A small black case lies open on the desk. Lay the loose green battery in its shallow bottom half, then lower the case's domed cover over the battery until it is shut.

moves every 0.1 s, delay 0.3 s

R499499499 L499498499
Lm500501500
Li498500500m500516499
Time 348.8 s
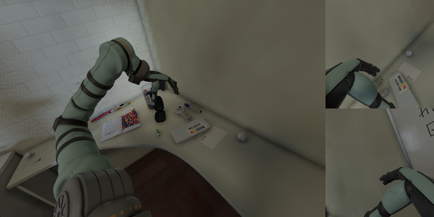C533 R577546251452524585580472553081t513490603i518589604m503590605e585598152 L487557346500600501414500448081t513510603i518411604m503411605e406553326

Li496500500m500537488
R500498498 Li496500500m501547468
Li497500500m502537463
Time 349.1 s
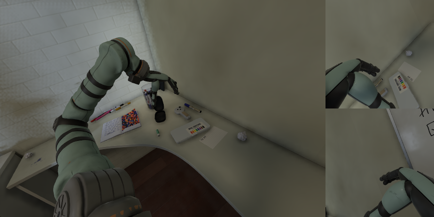C533 R577546251452524585580473553081t513490603i518589604m503590605e585598152 L487557346500600501414500448081t513510603i517411604m503414605e406553326

Lm502517472
hold
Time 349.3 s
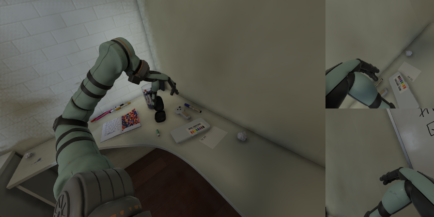C533 R577546251452524585580473553081t513490603i518589604m503590605e585598152 L487557346500600501414500448069t513510603i515411604m504446594e406553326

Lm500502494
Lm500500496
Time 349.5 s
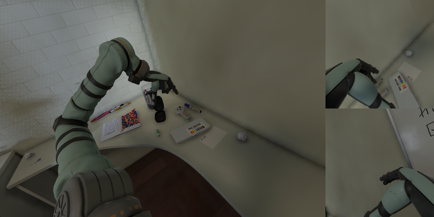C533 R577546251452524585580473553081t513490603i518589604m503590605e585598152 L487557346500600501414500448061t513510603i513411604m505463570e406553326

L500501500501500500500t500494501i500505501
L499504502502501501500t500489501i500511501
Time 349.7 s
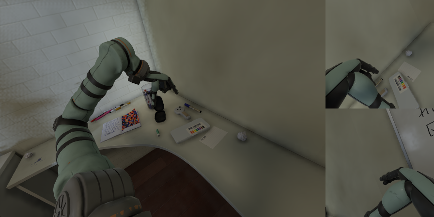C533 R578546251452524585580473553081t513490603i518589604m503590605e585598152 L487557346500600501414500448061t513511603i513411604m505463566e406553326

L498510506503501502500t500488501i500512501
L496518511505502503500t500487500i500513500
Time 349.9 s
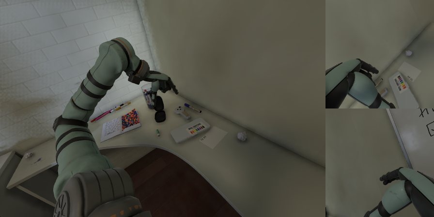C533 R577546251452524585580472553081t513490603i518589604m503590605e585598152 L487557346500600501414500448060t513510603i513411604m505464564e406553326

L493526517507503505500t500488500i500513500
L490534521508505506500t500488500i500513500
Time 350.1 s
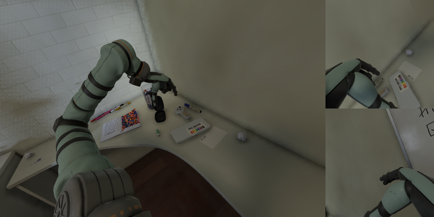C533 R578546251452524585580472553081t513490603i518589604m503590605e585598152 L487560348498600503414500449046t513501605i513421605m505463563e406554326

L486540524510506506500t500498500i500502500
L482544525511507506500t500489499i500510499m500500498
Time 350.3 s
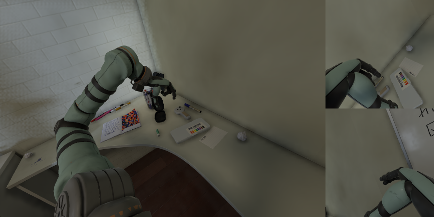C533 R578546251452524585580473553081t513490603i518589604m503590605e585598152 L486566352495600508413499451036t513494605i513429605m505463563e405557325

L478545523511507506500t500499500i500502500m500500499
L474545521511507505500t500497500i500504500e494550478
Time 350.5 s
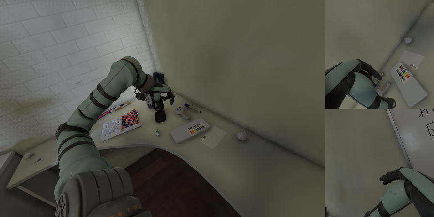C533 R577546251452524585580473553081t513490603i518589604m503590605e585598152 L483575358490598515411498455027t513489605i513435605m505463563e403564323

L473543518511507504500t500499500i500501500m500500501
L473540515510507503500t501484497i501515497m500500499
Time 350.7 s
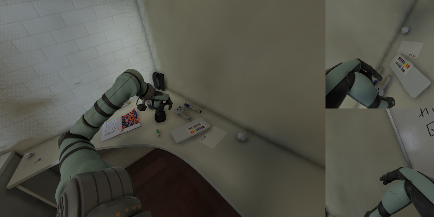C533 R577546251452524585580473553081t513490603i518589604m503590605e585598152 L478585363487596523408497460021t513485604i513439605m505463562e401572319

L476534511509506502500t500498500i500501500m500500501
L480527508508505502500t500493499i500506499m500501500
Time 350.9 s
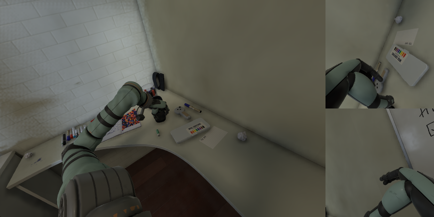C533 R577546251452524584580473553081t513490603i518589604m503590605e585597152 L472595368486594532406498465022t513485604i513438605m505463562e400584313

L484519505506503502500t499505501i499493501m500500501
L490511502
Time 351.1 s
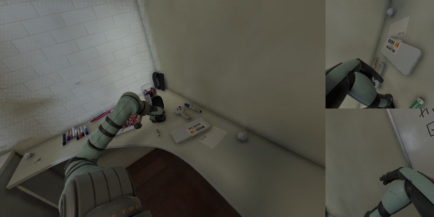C533 R577546251452524584580473553081t513490603i518589604m503590605e585597152 L468601370486592537405498468012t513479604i514445604m505463562e400589310

L495505501502500501500e504509495
L498501500
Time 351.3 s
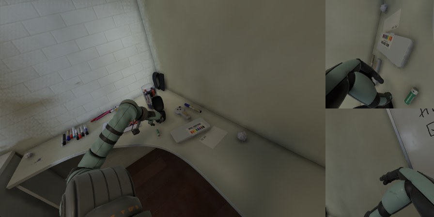C533 R577546251452524584580472553081t513490603i518589604m503590605e585597152 L464607373486590542404499472012t513478604i513445604m505464562e401596304

hold
hold
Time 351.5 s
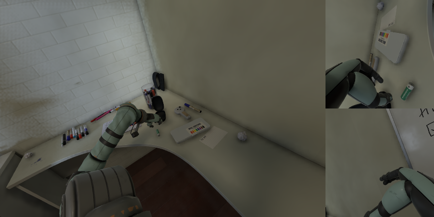C533 R578546251452524585580472553081t513490603i518589604m503590605e585598152 L462609373486589544404499472016t513481604i513441605m505463562e401599301

hold
hold
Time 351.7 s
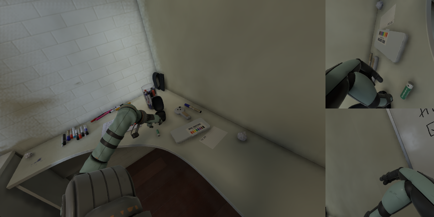C533 R578546251452524585580472553081t513490603i518589604m503590605e585598152 L462610373486588545404498472018t512482604i513440605m505463562e402600301

hold
L499496498
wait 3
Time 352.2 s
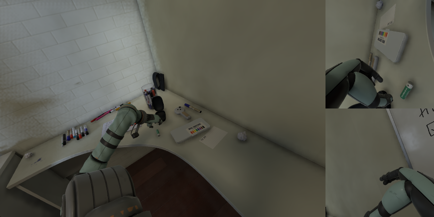C533 R578546251452524585580473553081t513490603i518589604m503590605e585598152 L462609373485588545404498472018t512482604i513440605m505463562e402600301

L499503500
L499510502500501500500
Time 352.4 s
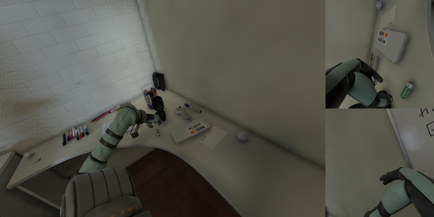C533 R578546251452524585580472553081t513490603i518589604m503590605e585598152 L462609373485588545404498472018t512482604i513440605m505463562e401600301

L497518504
L496524505
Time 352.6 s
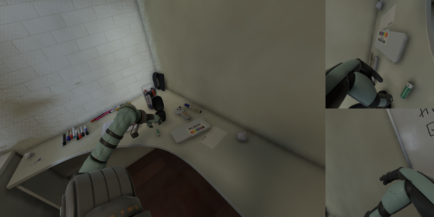C533 R578546251452524585580472553081t513490603i518589604m503590605e585598152 L462610373485588545404498472018t512482604i513440605m505463562e402600301

L497523504500501500500e510516493
L498518503
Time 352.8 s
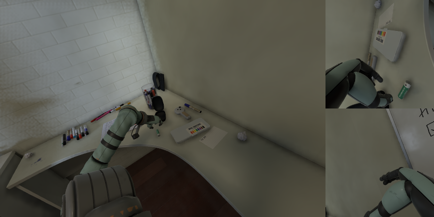C533 R578546251452524585580473553081t513490603i518589604m503590605e585598152 L462614374486588544404498473018t512482604i513440605m505463562e403603299

L499515502
L499512501t500497500i500501500
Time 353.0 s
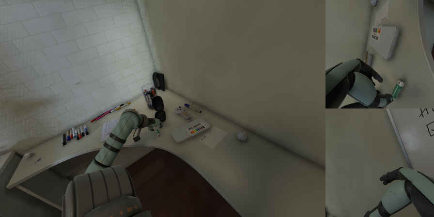C533 R578546251452524585580473553081t513490603i518589604m503590605e585598152 L461619376486589544404498474018t512482604i513440605m505463562e405606297

L499510500
L499508499t501493499i501506499m500500498
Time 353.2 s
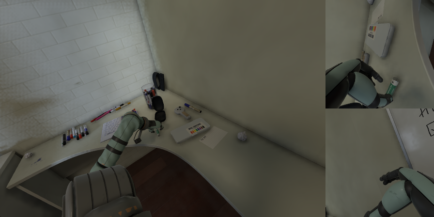C533 R578546251452524585580473553081t513490603i518589604m503590605e585598152 L461623376486589544403498474018t512482604i513440605m505463562e406608296

Lt500499500i500502500m499500500
L499501500t501496500i501503500m500500499
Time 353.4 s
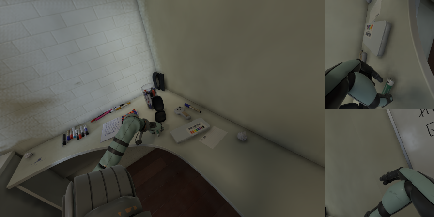C533 R578546251452524585580472553081t513490603i518589604m503590605e585598152 L461626377486589544404498474016t512480604i513440605m505463562e407609295

L499501500499500500500t501492499i501508499m500500498
Lt501488497i502512498
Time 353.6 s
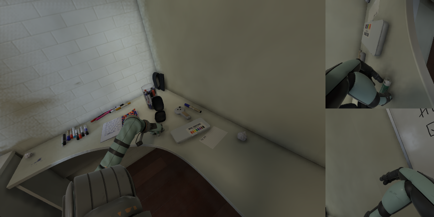C533 R578546251452524585580472553081t513490603i518589604m503590605e585598152 L461626377487588545404499474013t513477604i513441605m505463561e407610295

Lt501488497i502512497m500500497
Lt501491497i502511497m500500497
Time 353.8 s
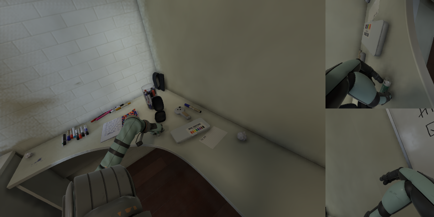C533 R578546251452524585580472553081t513490603i518589604m503590605e585598153 L461626377487589544403499474011t513476604i513442605m505463561e407610296

hold
Lm500500497
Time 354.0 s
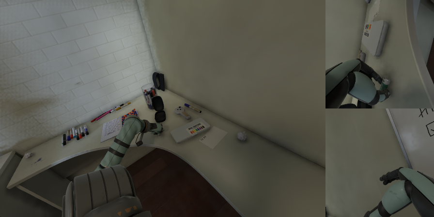C533 R578546251452524585580473553081t513490603i518589604m503590605e585598152 L461626377487589544403499474002t513470603i513447604m505463559e407610296

hold
Lm500500498
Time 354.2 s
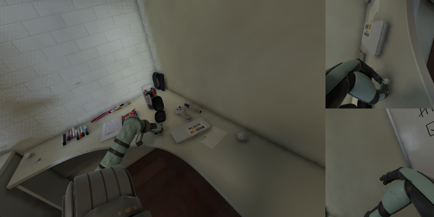C533 R578546251452524585580473553081t513490603i518589604m503590605e585598152 L461626377487589544403499474001t513469603i513447604m505463557e407610295

L498499500m500500498
L498495501m500500498
L499488502
L500478504t500496499i500505499m500499498e498491512
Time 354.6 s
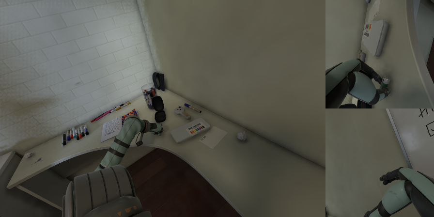C533 R578546251452524585580472553081t513490603i518589604m503590605e585598152 L461626377487589544403499474001t513469603i513447604m505463555e407610296

L501474509500498500500t500499500i500501500m500499499
L502476517500494500500m500499500
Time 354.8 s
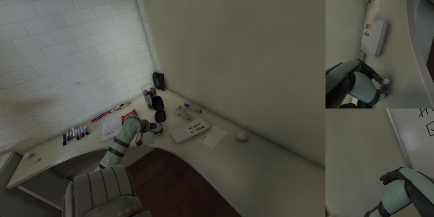C533 R578546251452524585580473553081t513490603i518589604m503590605e585598152 L461626377487589544404498474002t513470603i514448604m505463554e407609296

L503483530501490500500i500503500m500500501
L504492543501485500500t500497499
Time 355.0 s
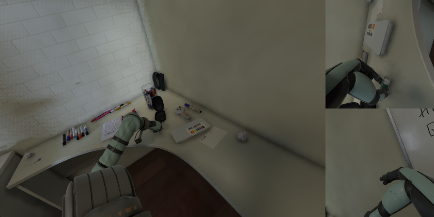C533 R578546251452524585580472553081t513490603i518589604m503590605e585598152 L461621378486589544404498473002t513470603i513448604m505463553e406606300

L505498548501483500500t500496499i500505499e527497534
L505499546501483500500t501494499i501506498e529498531
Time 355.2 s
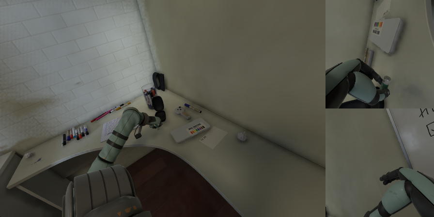C533 R578546251452524585580472553081t513490603i518589604m503590605e585598152 L461616383484589543405498468004t513471603i514447604m505462553e408603306

L504499538501485500500t501493498i501507497e526497526
L503498530501488501500t501492497i501508497m500500499e522496521
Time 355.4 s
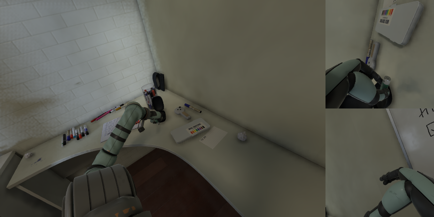C533 R578546251452524585580473553081t513490603i518589604m503590605e585598152 L462616394479589541410498457003t513471603i513447605m505462553e413602314

L502498522501492501500t501490497i502509497
L501498513501495500500
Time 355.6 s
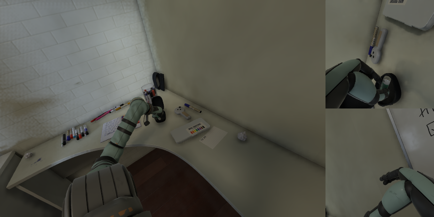C533 R578546251452524585580473553081t513490603i518589604m503590605e585598152 L463616403474589537416498446003t513471603i513448605m505462553e419601319

L500498506501497500500
L500499502t500493498i500508498
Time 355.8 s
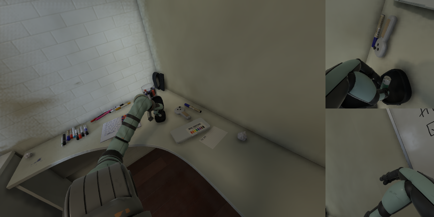C533 R577546251452524585580473553081t513490603i518589604m503590605e585598152 L463616409471589535420498440002t513470603i513448604m505462553e422600323

L500498499501500500500t500497499i499504499
L500498499t500498499i500503499m500500501
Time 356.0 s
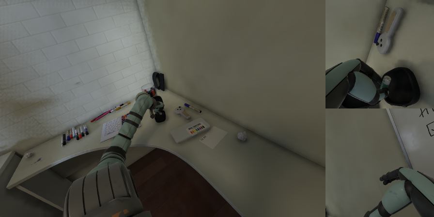C533 R577546251452524585580472553081t513490603i518589604m503590605e585597152 L463616412470589534422498437002t513470603i514448604m505462553e423600324

hold
L500501499t500496499m500500502
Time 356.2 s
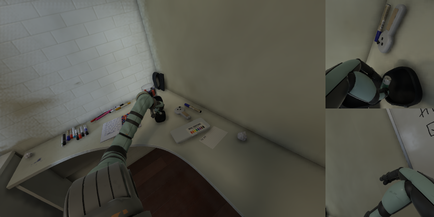C533 R577546251452524585580472553081t513490603i518589604m503590605e585598152 L463616412469589534423498437002t513470603i514448604m505462553e423600324

L501506498
L501510498
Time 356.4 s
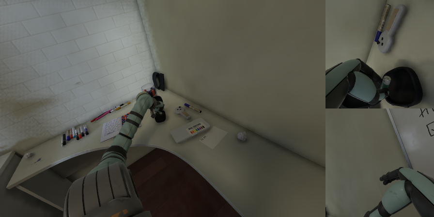C533 R577546251452524585580472553081t513490603i518589604m503590605e585598152 L463616412469589535423498437003t513471603i513448604m505463553e423600324

L501513499
L501514499
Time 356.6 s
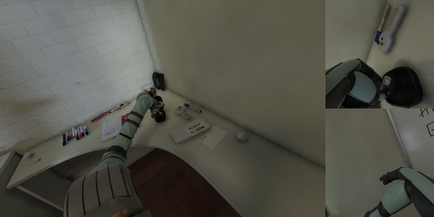C533 R577546251452524585580472553081t513490603i518589604m503590605e585598152 L464616412469589535423498437003t513471603i513448604m505463553e424600324

L500512498
L499507498t500498500i500502500
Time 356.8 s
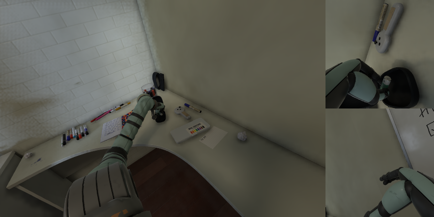C533 R577546251452524585580473553081t513490603i518589604m503590605e585598152 L464620412469589535423498437003t513470604i513448604m505463554e424602323

L499502499t500501500i500501500
Li500499500
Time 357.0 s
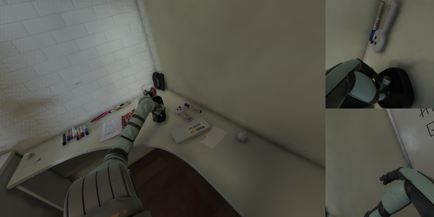C533 R577546251452524584580473553081t513490603i518589604m503590605e585598152 L464623412469589535423498437003t513470604i513447604m505463554e424603322

Lt500502500i500498500
L500498499
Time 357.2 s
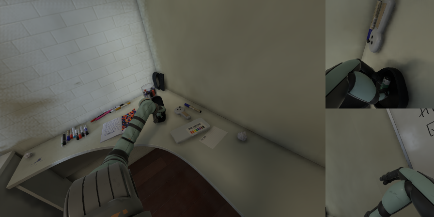C533 R577546251452524584580473553081t513490603i518589604m503590605e585598152 L464625412469589535423498437003t513471604i513447605m505463554e424603322

hold
Lt500504500i500499500m500501503
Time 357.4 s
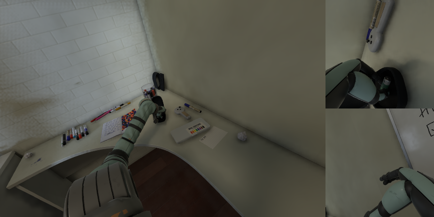C533 R577546251452524585580472553081t513490603i518589604m503590605e585598152 L464625412469589535423498437004t513472604i513447605m505463554e424604322

L500496499
L500492498
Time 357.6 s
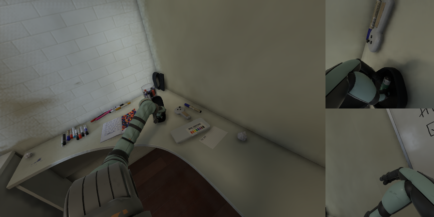C533 R577546251452524585580472553081t513490603i518589604m503590605e585598152 L464625412469589535423498437006t513472604i513445605m505463554e424604322

L500484498501499499500t500507500i500495500m500500502
L500476499502498497500t500512501i499489501m500500504
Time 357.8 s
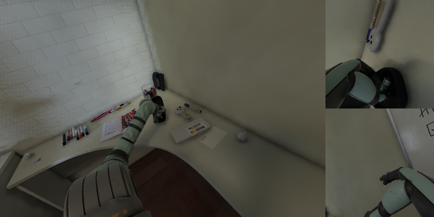C533 R577546251452524585580473553081t513490603i518589604m503590605e585598152 L464625412469589535423498437008t513474604i513445605m505463556e424603322

L498468501503495494500t500513501i499488501
L495462505506490490500m500500503e503498503
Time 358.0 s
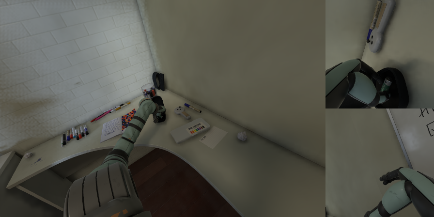C533 R577546251452524584580473553081t513490603i518589604m503590605e585598152 L464623412470589535423498437010t513476604i513444605m505464557e424603322

L492457508509486486500m500500502e505502502
L491454510511484484500e507502503
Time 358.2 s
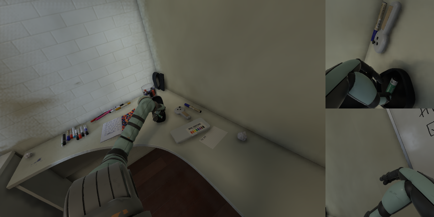C533 R577546251452524585580472553081t513490603i518589604m503590605e585598152 L464619412471589536424501436016t513481604i513440605m505464559e424602323

L491460514510485484500
L493470519509487486500
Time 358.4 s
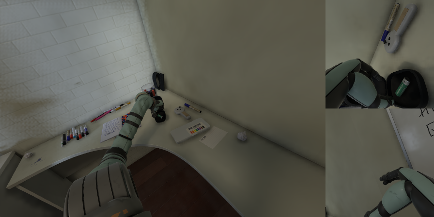C533 R577546251452524585580472553081t513490603i518589604m503590605e585598152 L463609414476589538431512429028t513489605i512432606m505464561e424602323

L495483523507490490500
L497495526505493494500
